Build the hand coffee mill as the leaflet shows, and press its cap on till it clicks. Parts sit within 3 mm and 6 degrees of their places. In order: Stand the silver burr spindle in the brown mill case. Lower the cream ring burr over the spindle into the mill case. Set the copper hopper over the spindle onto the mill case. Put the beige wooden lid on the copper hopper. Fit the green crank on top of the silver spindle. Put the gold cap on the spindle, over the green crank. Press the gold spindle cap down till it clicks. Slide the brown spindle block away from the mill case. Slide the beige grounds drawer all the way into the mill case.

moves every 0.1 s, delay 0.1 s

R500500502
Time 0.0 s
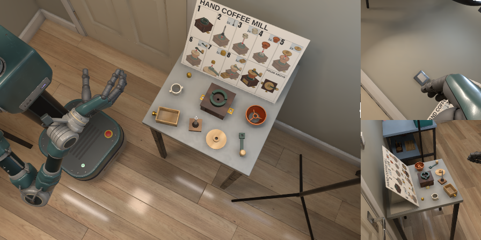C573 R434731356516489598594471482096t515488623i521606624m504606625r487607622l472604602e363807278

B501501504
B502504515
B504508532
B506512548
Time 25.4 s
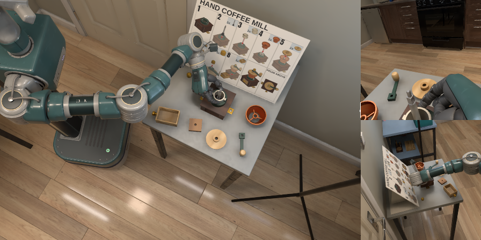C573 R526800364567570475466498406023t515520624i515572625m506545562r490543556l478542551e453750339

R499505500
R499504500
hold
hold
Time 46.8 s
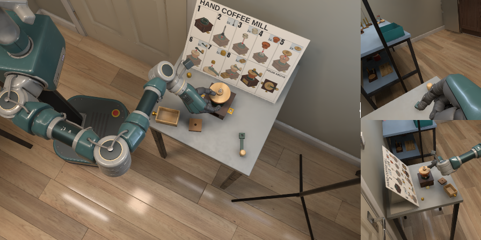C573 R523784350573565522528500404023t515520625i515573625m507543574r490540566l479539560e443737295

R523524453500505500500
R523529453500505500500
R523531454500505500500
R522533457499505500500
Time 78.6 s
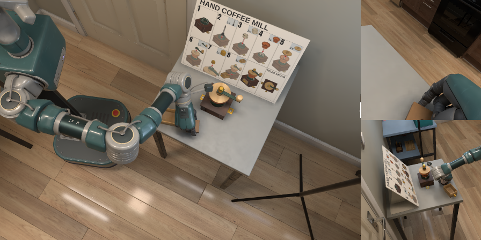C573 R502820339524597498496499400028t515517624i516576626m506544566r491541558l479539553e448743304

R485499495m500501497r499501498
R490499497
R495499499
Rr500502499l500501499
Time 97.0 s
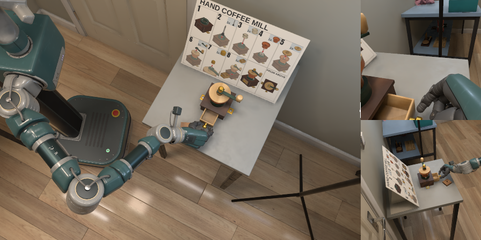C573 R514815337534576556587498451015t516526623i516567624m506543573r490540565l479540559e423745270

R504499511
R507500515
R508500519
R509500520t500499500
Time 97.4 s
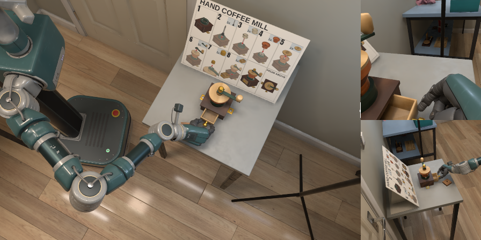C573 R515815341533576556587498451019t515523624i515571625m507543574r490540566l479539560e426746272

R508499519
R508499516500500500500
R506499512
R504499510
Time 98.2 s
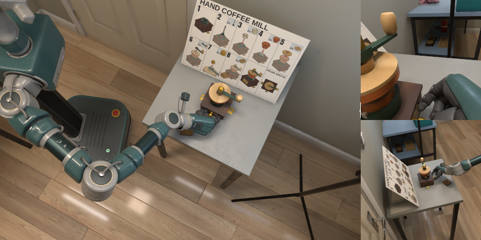C573 R520815350533576556587498451020t514522624i515571625m507543574r490540566l479539560e432747279

R492495489t502496500
R488490479t501491500i500508500e485488483
R485484474t500488500i500512500
R484475472t500484500i500516500
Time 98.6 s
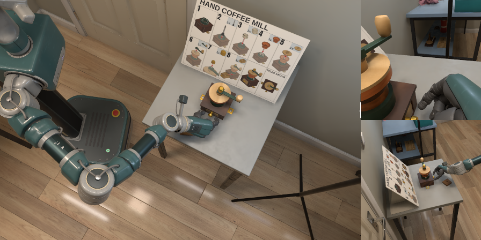C573 R518814346533576556587498451026t515518624i515575625m507543574r490540566l479539560e429745275

R484467472t500487500i500513500
R485463474i500507500
R487466478
R490474484
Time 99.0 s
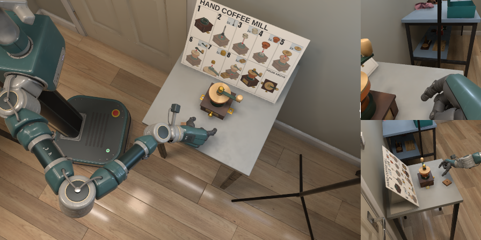C573 R512802334534576556587498451050t515502624i515592626m507543574r490540566l479539560e419736266

R494482490
R496492496
hold
hold
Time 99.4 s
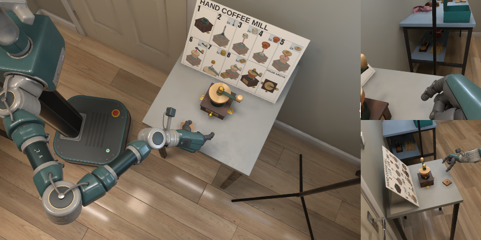C573 R509794329533576556587498451052t515501624i515592626m507543574r490540566l479539560e413731263

R500499501
hold
hold
hold
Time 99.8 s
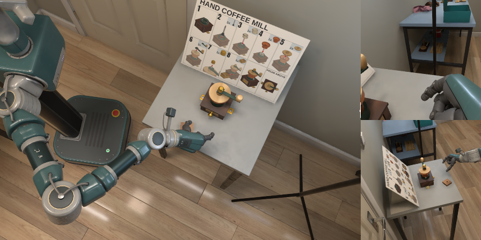C573 R509794329533576556587498451052t515501624i515592626m507543574r490540566l479539560e413731263

hold
hold
hold
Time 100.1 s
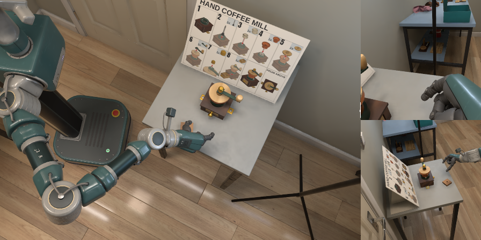C573 R509794329533576556587498451052t515501624i515592626m507543574r490540566l479539560e413731263

hold
hold
hold
hold
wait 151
done
